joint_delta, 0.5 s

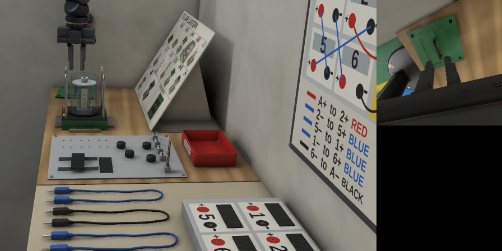R joints -41 45 86 0 50 -42, 419 307 891, 0 -1 -100, 99 -12 0, 22. Torso joints 520. Base. Camera 425 -1413 1283, 19 93 -31, 98 -18 7

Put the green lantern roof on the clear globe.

R494537496505464478500 B500500500
